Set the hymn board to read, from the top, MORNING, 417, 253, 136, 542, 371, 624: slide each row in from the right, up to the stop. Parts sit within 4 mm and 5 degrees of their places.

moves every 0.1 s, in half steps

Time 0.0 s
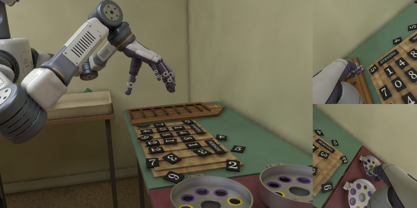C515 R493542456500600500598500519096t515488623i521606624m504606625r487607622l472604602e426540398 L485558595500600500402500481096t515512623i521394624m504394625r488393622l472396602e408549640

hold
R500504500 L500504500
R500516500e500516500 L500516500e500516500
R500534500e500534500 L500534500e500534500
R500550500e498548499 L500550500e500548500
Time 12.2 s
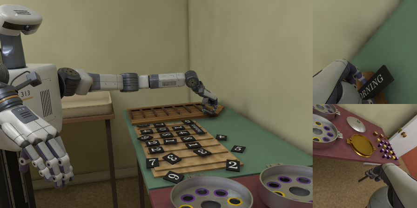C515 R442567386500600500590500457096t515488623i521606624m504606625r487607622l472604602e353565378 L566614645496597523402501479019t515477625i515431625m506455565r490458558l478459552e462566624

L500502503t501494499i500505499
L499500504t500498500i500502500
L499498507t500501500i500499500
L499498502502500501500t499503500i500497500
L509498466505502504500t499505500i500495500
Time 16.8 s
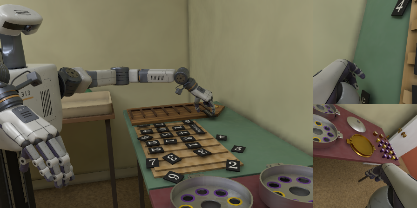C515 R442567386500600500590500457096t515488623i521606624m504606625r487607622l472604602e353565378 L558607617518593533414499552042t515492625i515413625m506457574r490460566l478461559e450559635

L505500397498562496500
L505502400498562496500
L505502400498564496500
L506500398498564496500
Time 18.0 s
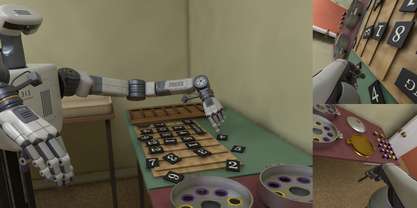C515 R442567386500600500590500457096t515488623i521606624m504606625r487607622l472604602e353565378 L562612561540591490513506599042t515492625i515413625m506457574r490460566l478461559e471574609

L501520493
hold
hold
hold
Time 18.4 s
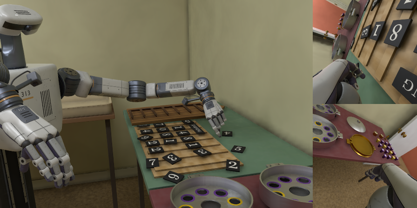C515 R442567386500600500590500457096t515488623i521606624m504606625r487607622l472604602e353565378 L562614561539591489514506599042t515492625i515413625m506457574r490460566l478461559e472575608

hold
hold
hold
L503488502499494502500
L506474505501484506500
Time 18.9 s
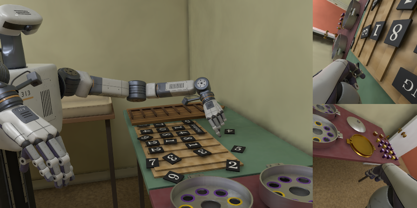C515 R442567386500600500590500457096t515488623i521606624m504606625r487607622l472604602e353565378 L562614561539591490513506599042t515492625i515413625m506457574r490460566l478461559e472574608

L513466513501468511500
L518470516502456514500
L513482513501466511500e499484507
Le499490504
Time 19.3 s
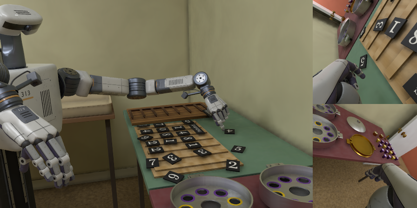C515 R442567386500600500590500457096t515488623i521606624m504606625r487607622l472604602e353565378 L565608564533594499489505599042t515492625i515413625m506457574r490460566l478461559e472571609

L502500501
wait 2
Lt500501500i500499500
Lt500505500i500495500
Lt500512500i500488500
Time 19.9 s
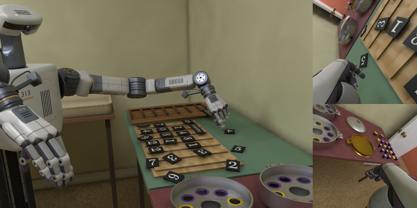C515 R442567386500600500590500457096t515488623i521606624m504606625r487607622l472604602e353565378 L565608564533595499488505599045t515494625i515412625m506457574r490460566l478461559e472571609

Lt500516499i500486499
Lt500514498i500487498
hold
Lt500504499
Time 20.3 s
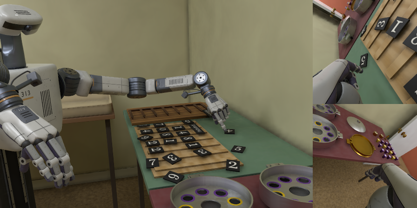C515 R442567386500600500590500457096t515488623i521606624m504606625r487607622l472604602e353565378 L565608564533595499488505599070t515511623i515395624m506457574r490460566l478461559e472571609

hold
hold
L505496504499490504500t500484501i500512502
L509494507498478509500
L516494515497462513500t500487498i500513500
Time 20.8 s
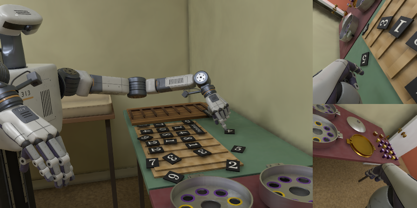C515 R442567386500600500590500457096t515488623i521606624m504606625r487607622l472604602e353565378 L566607565530595501481505598054t515500624i515404626m506457574r490460566l478461559e472570609

L521496519495450516500t500491493i500511491
L523496523494444518500t500495493i500510489
L523498523494444518500i500504492
L523500523491444518500t500498496i500500499
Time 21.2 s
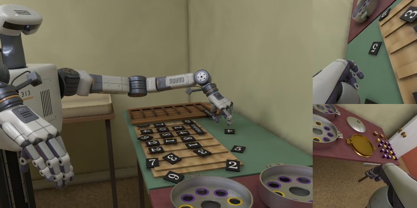C515 R442567386500600500590500457096t515488623i521606624m504606625r487607622l472604602e353565378 L569607569517598506448504585040t515491617i515417615m506457574r490460566l478461559e473569609

L524500524489444517500t500495497i500503500m500500499r500500499
L524502524486444514500t500498498i500501500m500500501r500501500e505488497
L521504524487444513500t500497500i500503499m500500499r500500499
L522510527486442512500t500495500i501505499m500500497r500500497l501499498
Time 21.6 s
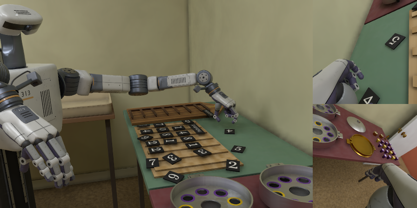C515 R442567386500600500590500457096t515488623i521606624m504606625r487607622l472604602e353565378 L573607574505600501419503559036t515488615i515418616m506457574r490460566l478461559e474567608

L521516524484444510500t500494500i501506499
L520532523484448508500t500503498i500497499m500500501r500500501l500500501
L515544520485458506500m500500503
L510546513492472504500
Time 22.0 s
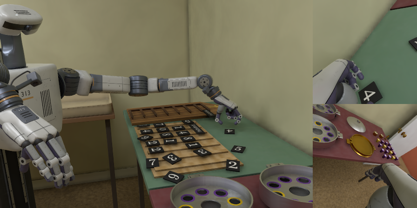C515 R442567386500600500590500457096t515488623i521606624m504606625r487607622l472604602e353565378 L577613578500600491404502527034t515487613i515419614m506457573r490460565l479461559e474568607

L505536507496488502500
L502520501
hold
hold
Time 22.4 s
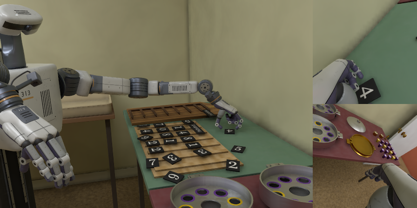C515 R442567386500600500590500457096t515488623i521606624m504606625r487607622l472604602e353565378 L578618579499599489402502522037t515489613i515417614m506456574r490460566l478461559e474570606

hold
L503498502
L503498505498500499500
L505498507497502498500
L504500508
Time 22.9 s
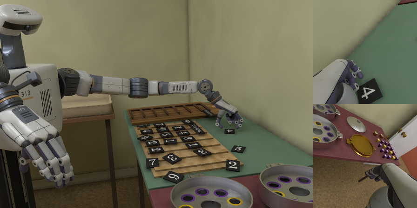C515 R442567386500600500590500457096t515488623i521606624m504606625r487607622l472604602e353565378 L578617580500599488403503522037t515489613i515417614m506456574r490460566l478461559e474570606

hold
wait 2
Lt500500501i500499501
Lt500504505i499494506
Lt501512510i499486510
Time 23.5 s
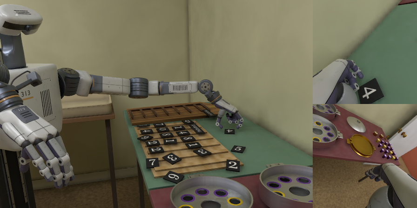C515 R442567386500600500590500457096t515488623i521606624m504606625r487607622l472604602e353565378 L579617580500599488403503523040t515490615i515415617m506456574r490460566l478461559e474570605

Lt499518509i500481508
Lt498516505i501485503
Lt501510501
Lt501505499
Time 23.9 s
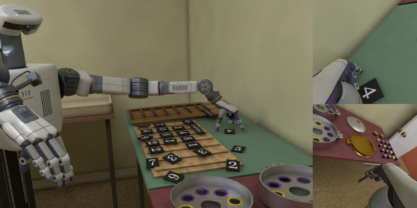C515 R442567386500600500590500457096t515488623i521606624m504606625r487607622l472604602e353565378 L579617580500599488403503523069t515510624i515395624m506456574r490460566l478461559e474570605

hold
hold
hold
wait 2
L499486502t499488501i500507501
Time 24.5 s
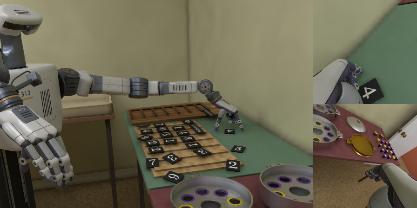C515 R442567386500600500590500457096t515488623i521606624m504606625r487607622l472604602e353565378 L579617580500599488403503523070t516512623i515396624m506456574r490460566l478461559e474570605

L497468508503498500500t499483501i500512501
L489452527508492499500t500485501i500512501
L479448550516486500500t500488500i500507499
L466460575524478501500t500493500i500508499
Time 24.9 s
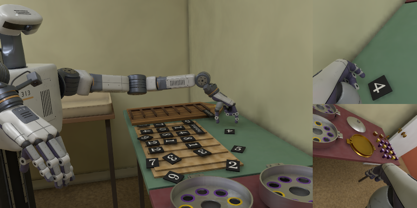C515 R442567386500600500590500457096t515488623i521606624m504606625r487607622l472604602e353565378 L576608587501600495401502516044t515493624i515411626m506456574r490460566l478461559e472567610

L459478595532472502500t500489500i500506500m500500499
L456494605535468504500t500499500i500502500m499500500
L456500605536470506500t500492500i500508500m500500499
L458506602535470507500t500503500i500501500m500500501
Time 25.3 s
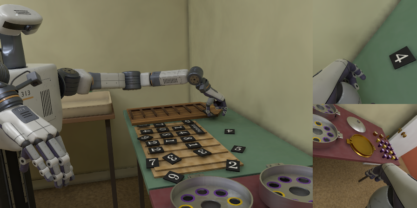C515 R442567386500600500590500457096t515488623i521606624m504606625r487607622l472604602e353565378 L567607608497598519400498495033t515486624i515419626m506456574r490460566l478461559e465563620

L463512593531474509500e480486522
L472522572522478507500
L480530551516486505500
L488532529510492503500
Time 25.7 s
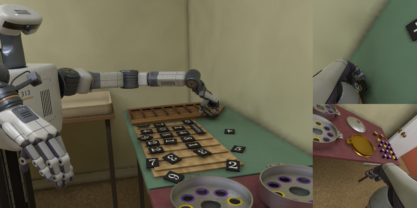C515 R442567386500600500590500457096t515488623i521606624m504606625r487607622l472604602e353565378 L561611622490594532402495482038t515490624i515417626m506456575r490460566l478461559e462562624

L494524513
L497514510
L497506520
L493500538
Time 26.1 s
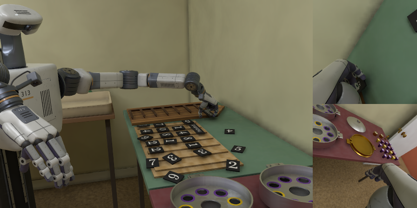C515 R442567386500600500590500457096t515488623i521606624m504606625r487607622l472604602e353565378 L561614625489594533402495481038t515490624i515417626m506456575r490460566l478461559e462562624

L490500555
L486500570
L485500577
L485500580
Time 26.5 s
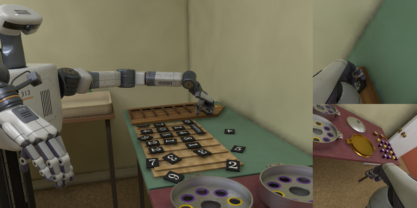C515 R442567386500600500590500457096t515488623i521606624m504606625r487607622l472604602e353565378 L558614639489594533402495481038t515490624i515417626m506456575r490460566l478461559e458561628

L485500580
L485500574
L488500564
L490498548
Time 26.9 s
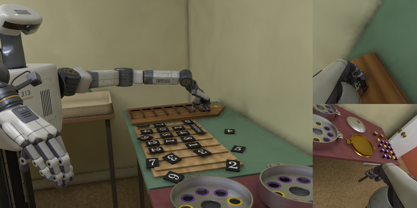C515 R442567386500600500590500457096t515488623i521606624m504606625r487607622l472604602e353565378 L555614653489594533402495481038t515490624i515417626m506456575r490460566l478461559e455560631

L494500533
L498500516
hold
hold
Li498499499
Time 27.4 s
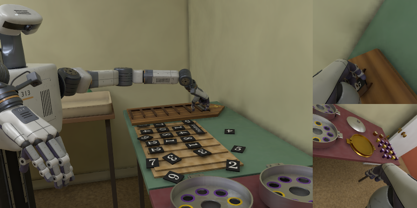C515 R442567386500600500590500457096t515488623i521606624m504606625r487607622l472604602e353565378 L555614656490594533402495482038t515490624i516417626m506456575r490460566l478461559e454559631

hold
L498494499i498498499
L501482488i498498500
L510470465496502499500
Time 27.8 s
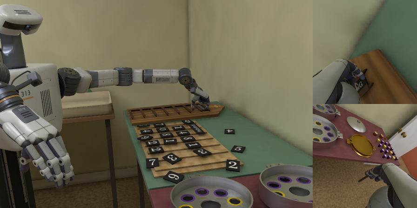C515 R442567386500600500590500457096t515488623i521606624m504606625r487607622l472604602e353565378 L555612655489594533402495481039t515490624i514415625m506456575r490460566l478461559e454559632

L520466432490508497500i500500501
L522472430490510497500i501501500
L512486459i501501500
L503496490
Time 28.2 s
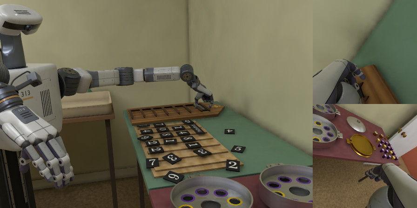C515 R442567386500600500590500457096t515488623i521606624m504606625r487607622l472604602e353565378 L558607644492596528401496486039t515490624i515416625m506456575r490460566l478461559e455559630

hold
hold
hold
Lt500502501i500497501
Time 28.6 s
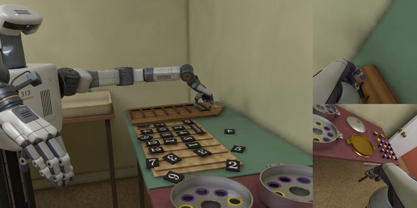C515 R442567386500600500590500457096t515488623i521606624m504606625r487607622l472604602e353565378 L558607644492596528401496486039t515490624i515416625m506456575r490460566l478461559e455559630

Lt500509501i500490501
Lt500516500i500484500
Lt500518498i500483498
Lt500513497
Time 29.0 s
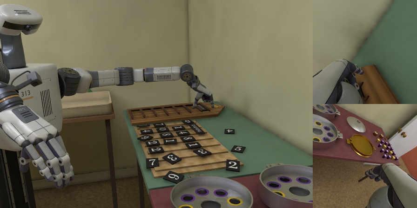C515 R442567386500600500590500457096t515488623i521606624m504606625r487607622l472604602e353565378 L558607644492596528401496486066t515508624i515398625m506456575r490460566l478461559e455559630

hold
Lt500503499
Lt500501500
hold
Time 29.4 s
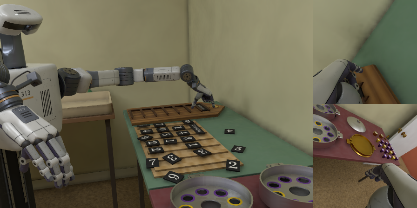C515 R442567386500600500590500457096t515488623i521606624m504606625r487607622l472604602e353565378 L558607644492596528401496486072t515513623i515395624m506456575r490460566l478461559e455559630

hold
hold
L508500473496504499500t500494501i500506501
L518500445490508497500t500484501i500517499
L529500408484516495500t500485499i500516497
